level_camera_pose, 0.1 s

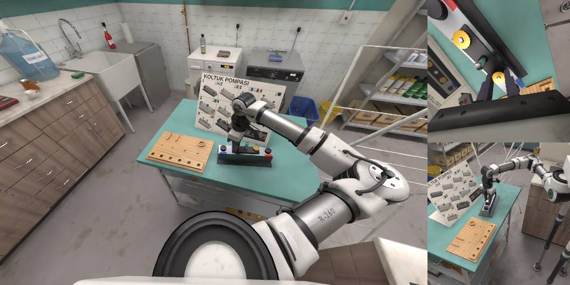R 102 500 416, 0 100 0, -52 0 -85, 24. Camera 1463, 0 75 66, 100 0 0
R525625354500600500448500415024

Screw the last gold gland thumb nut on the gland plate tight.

R526625354499600500446500416000
